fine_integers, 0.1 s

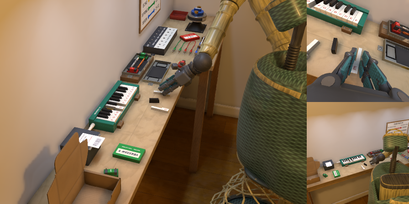R 579 76 38, 63 34 -69, 47 -88 0, 18. Camera -346 1344 973, 52 -66 -54, -78 -63 3
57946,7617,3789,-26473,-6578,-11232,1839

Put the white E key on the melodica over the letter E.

57682,8383,4474,-26479,-6581,-11230,1110
